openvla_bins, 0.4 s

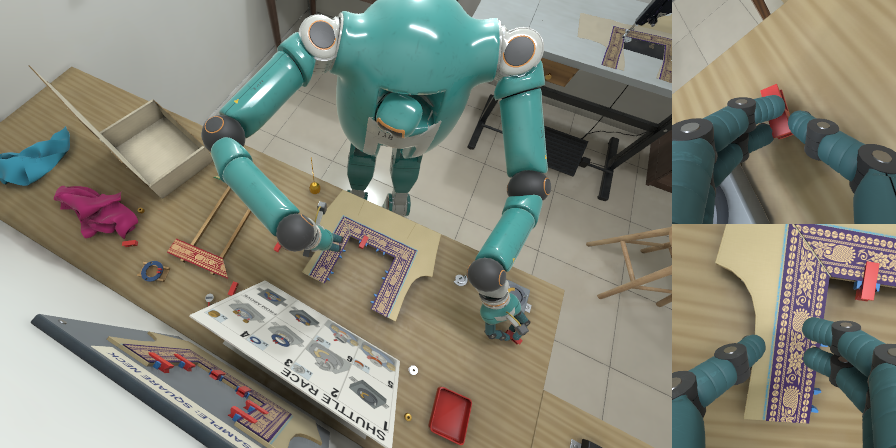R -30 43 811, 20 11 97, 95 24 -23, 25, tips 0 -22 146, 12 21 147, -12 21 146. L 437 275 765, 50 71 49, -85 52 11, 5, tips 0 12 145, 12 -8 145, -12 -14 147. Base. Camera 858, 0 -41 -91

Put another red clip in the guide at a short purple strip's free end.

57 123 138 139 133 92 51 128 128 128 128 128 128 128 128 128 128 128 128 128 128 128 0 128 128 128 128 128 128 128 128 128 128 128 128
